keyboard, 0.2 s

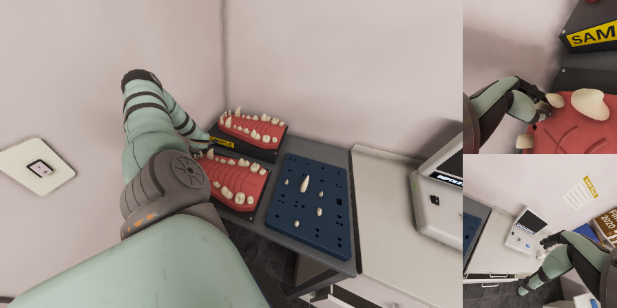R 463 -16 -2, 0 100 0, 85 0 52, 81, tips 13 -10 103, 18 89 104, 3 90 105. L -185 587 599, 0 100 0, 66 0 -75, 12, tips 12 -26 105, 21 -50 106, 4 -51 105. Base. Head 58 44. Camera 608, 0 69 72, 100 0 0

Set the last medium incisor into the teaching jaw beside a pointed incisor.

L> r2 z4 thumb 0 2 0 index 0 -3 0 middle 0 -2 0
